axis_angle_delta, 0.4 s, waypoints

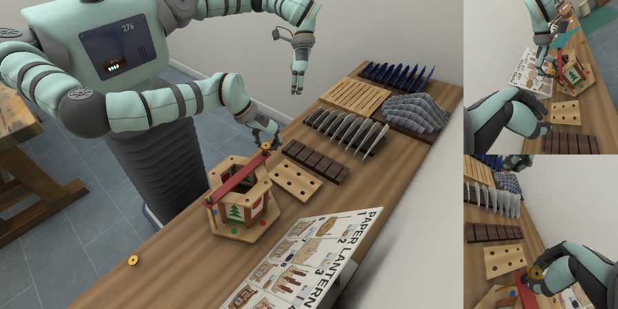R 505 137 219, 0 0 -100, 87 49 0, 21, tips 13 22 105, 20 55 106, 6 55 105. L 458 327 291, 0 0 -100, -64 76 0, 13, tips 13 -27 104, 18 -52 106, 4 -52 105. Base. Camera 785 -234 689, -51 44 -74, 70 71 -7

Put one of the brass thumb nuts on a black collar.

right position: -0.2 0.0 -0.2; rotation: 0.59 -0.80 0.03 0.8; gripper: 0.6; thumb: 0.1 0.9 -0.3; index: -0.1 -0.5 -0.1; middle: 0.0 -0.4 -0.1
left position: 0.0 0.1 0.0; gripper: 1.3; thumb: 0.0 0.1 0.0; index: 0.0 0.0 0.0; middle: 0.0 0.0 0.0
